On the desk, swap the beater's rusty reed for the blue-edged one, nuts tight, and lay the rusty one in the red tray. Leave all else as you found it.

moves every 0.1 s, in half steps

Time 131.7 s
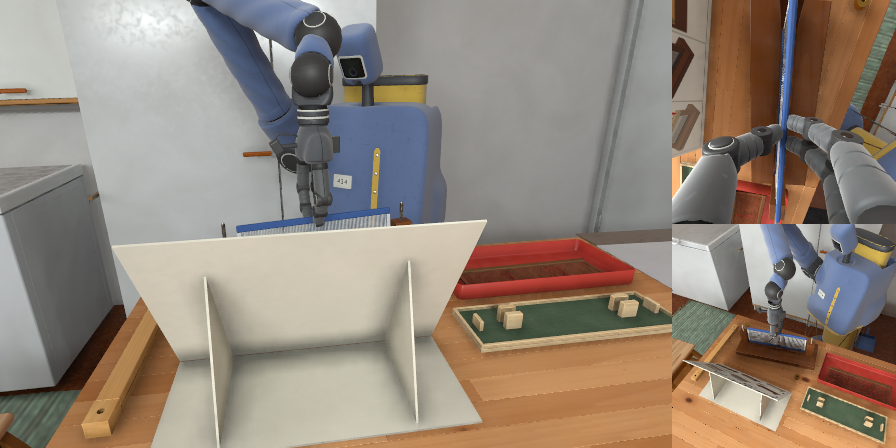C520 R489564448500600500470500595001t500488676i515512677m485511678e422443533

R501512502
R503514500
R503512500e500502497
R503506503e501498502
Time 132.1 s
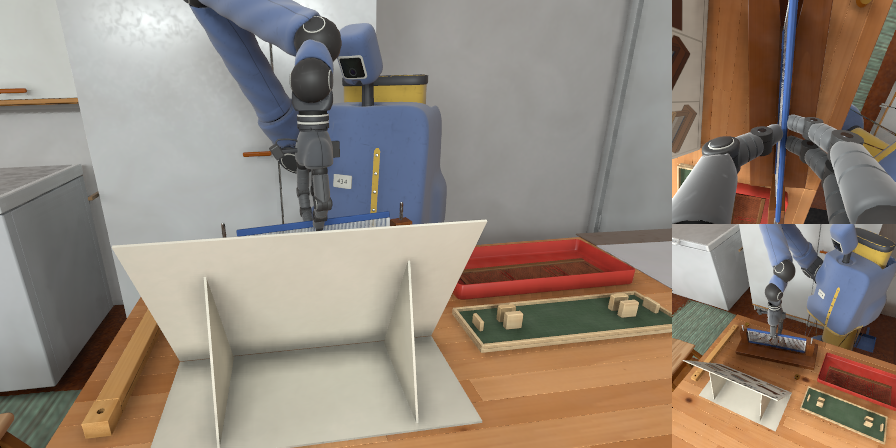C520 R489566448500600500470500595001t500488675i515512677m485511678e421444532

hold
R503506500
hold
R503504500
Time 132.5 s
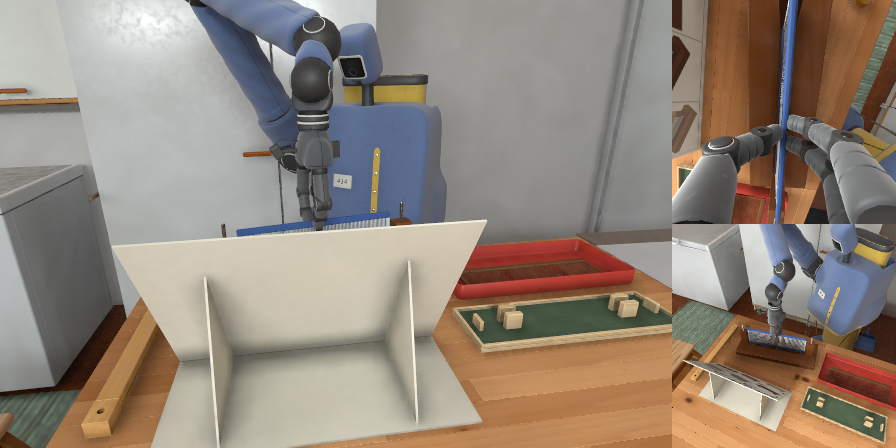C520 R489567448500600500470500595001t500488675i515512677m485511678e421444532

R503494500
R503484500
R505484496
R506494492
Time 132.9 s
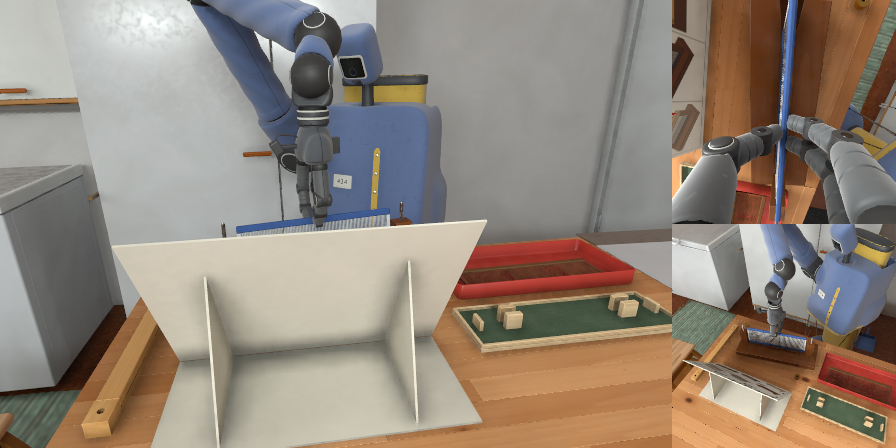C520 R489564447500600500470500595001t500488676i515512677m485511678e422443533

R505506493
R503514497
R503514500
R503512503
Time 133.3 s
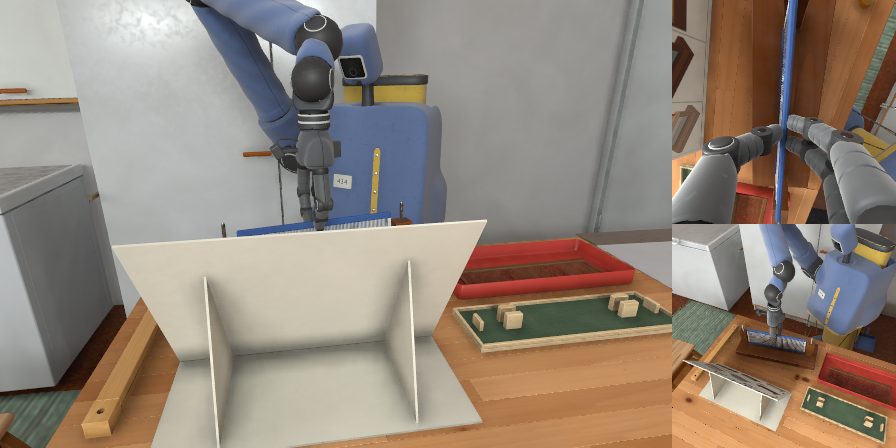C520 R489566446500600500470500595001t500488675i515512677m485511678e422444531

R503508503
Rt500528484m500474486
hold
hold
R503498503
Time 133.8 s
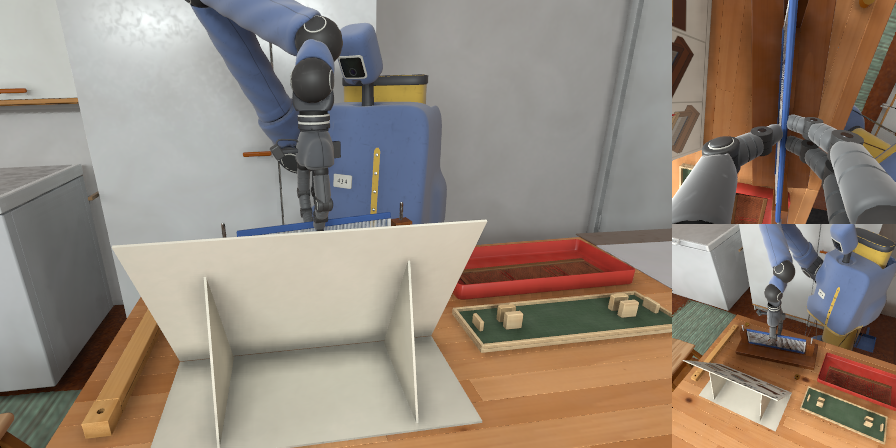C520 R489566446500600499470501595001t500488675i515512677m485511678e422444530

R503488503
R501486502504500502500
R501488502511502504500
R503496500514502504500
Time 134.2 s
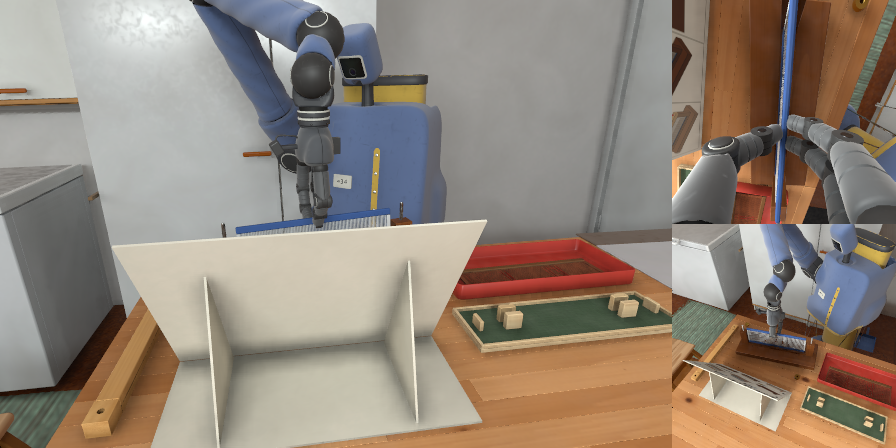C520 R489564447499600502470498595001t500488676i515512677m485511678e425443530

R503500500511500504500e534496488
R501502502507500502500
hold
R501500502
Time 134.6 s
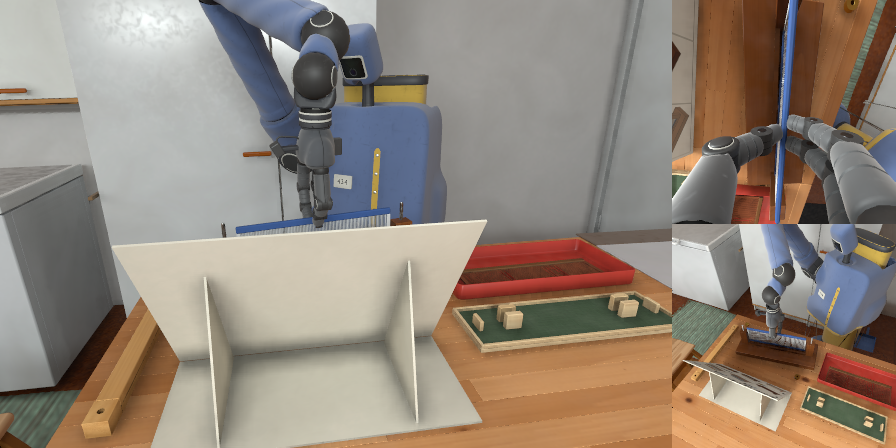C520 R489564447497600509471490595001t500488676i515512677m485511678e429443529

hold
hold
hold
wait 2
R503502503
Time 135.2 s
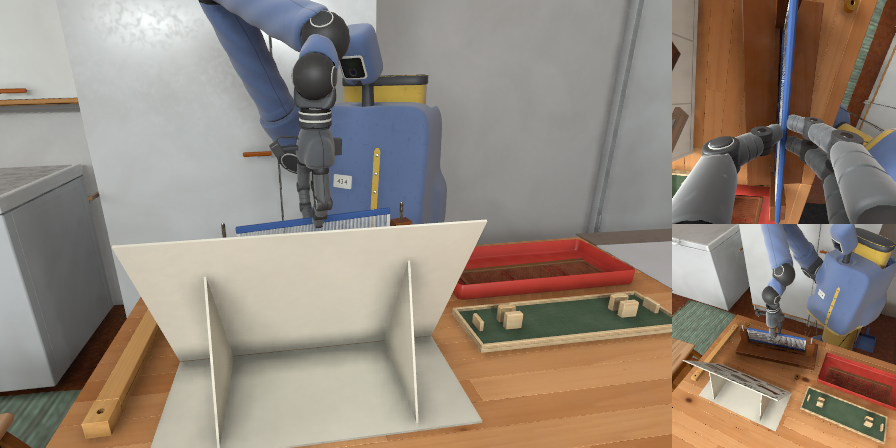C520 R489564447497600509471490595001t500488676i515512677m485511678e429443528

hold
hold
hold
R503502500500498500500
R504506499
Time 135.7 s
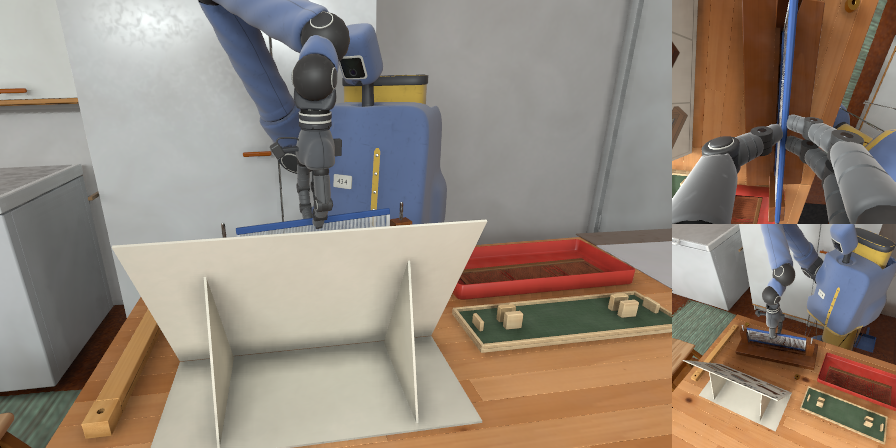C520 R489565447497600509470490595001t500488676i515512677m485511678e428443528

R503508500
R503508500
R503508500
R503508500
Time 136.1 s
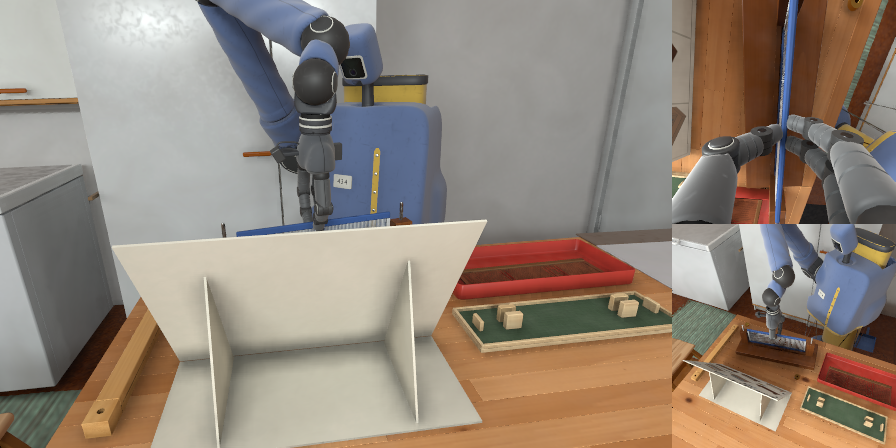C520 R489567447497600509470490595001t500488676i515512677m485511678e428444527

R503506503
hold
hold
hold
R503504500
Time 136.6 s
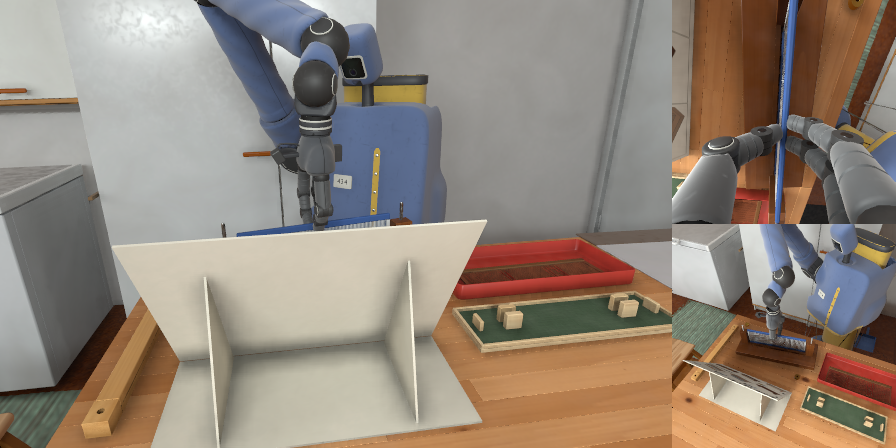C520 R489568447497600509470490595001t500488676i515512677m485511678e428444527

R503510500
R503510500
R503508500
hold
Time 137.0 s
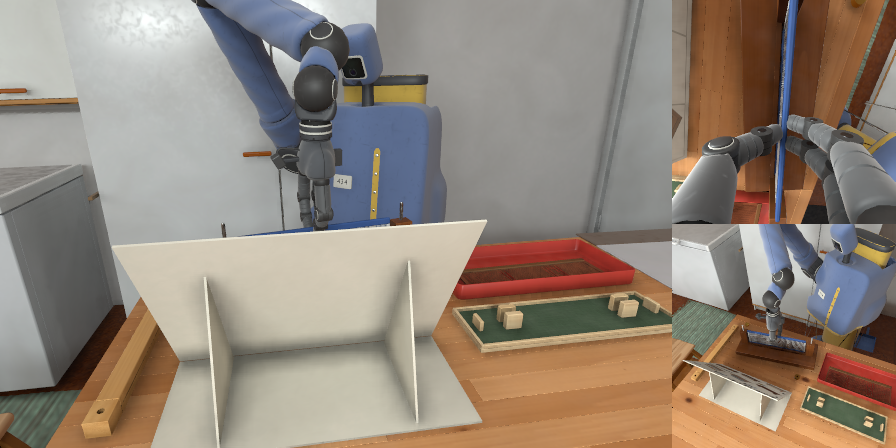C520 R489570447497600509470490595001t500488676i515512677m485511678e428445526

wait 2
Rt500522489i500481491m500480490
Rt500508497i500493497m500493497
Rt500499500i500501500m500501500
Rt500498500i500502500m500502500
R501500502t500497500i500503500m500503500
Rt500496500i500504500m500504500
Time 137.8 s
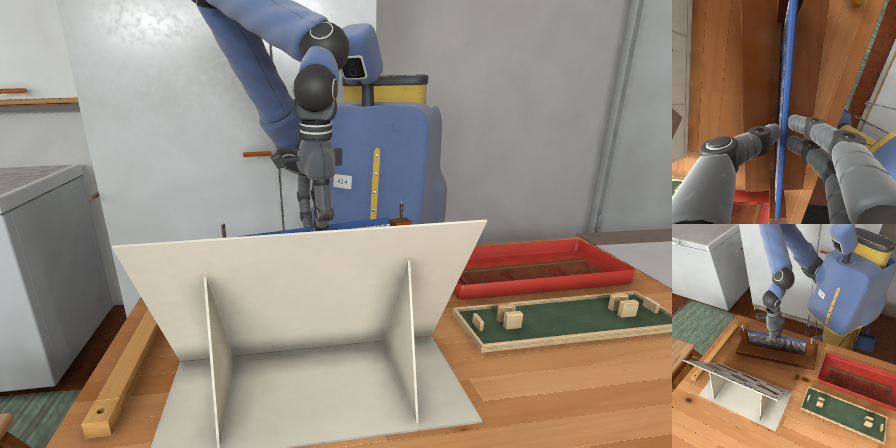C520 R489569447497600509470490595007t500485676i515514678m485514678e428445526

Rt500487500i500512500m500513500
Rt500489500m500511500
hold
Rt500497500
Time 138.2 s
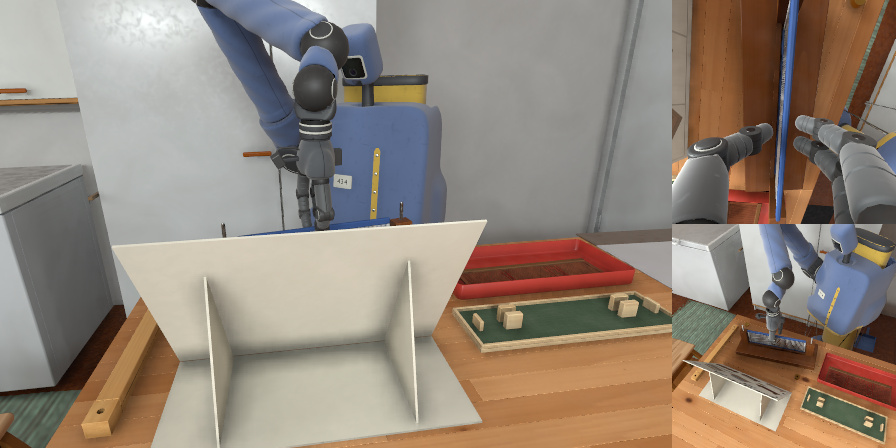C520 R489569447497600509470490595029t500473676i515525678m485525678e427445526

Rt500498500i500502500m500502500
R504486502t500490500i500510500m500510500
R503466500m500510500
R492444499500508500500e513476531
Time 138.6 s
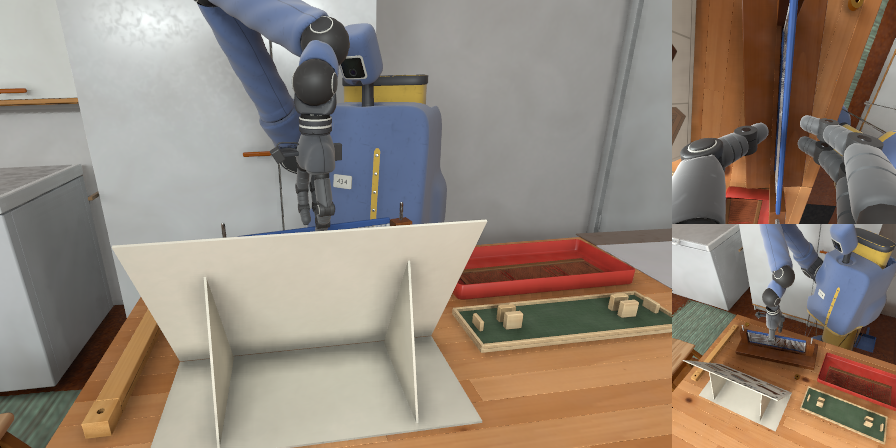C520 R489566447497600509470491595045t500466676i515533678m485532678e428444528

R476428493500518500500
R452432485498526501500
R430448478498534501500e473498520
R416464473498540501500e449518504
